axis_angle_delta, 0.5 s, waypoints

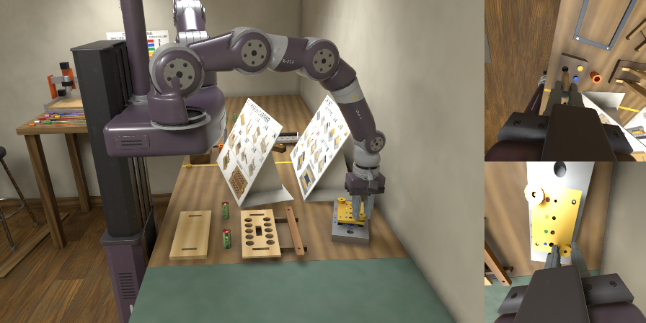R 526 -62 923, 0 1 -100, 100 7 0, 24. L -3 605 1018, 0 0 -100, 100 9 0, 17. Base. Camera 188 -994 1488, 0 92 -39, 100 -2 -3

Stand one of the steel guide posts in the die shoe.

right position: 0.0 -0.1 0.0; rotation: 0.00 0.01 -1.00 62.5; gripper: 2.1
left position: 0.0 0.0 0.0; rotation: -0.66 0.75 0.02 0.7; gripper: 0.8
base: 0.0 0.0 0.0
